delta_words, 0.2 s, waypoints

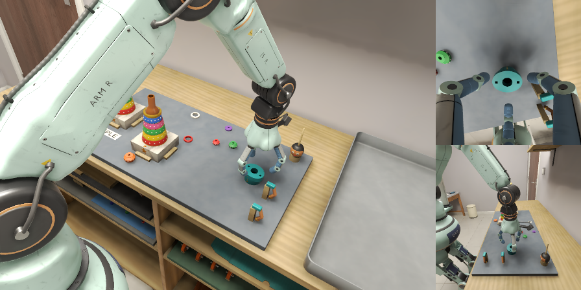R 148 597 597, 0 100 0, 18 0 -98, 74, tips 0 -45 147, 39 23 146, -39 23 146. Base. Camera 678, 4 67 75, 100 -7 0

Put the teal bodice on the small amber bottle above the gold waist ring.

R down 12 away 1 close 1t500500499i500500500m500500500 B500500500
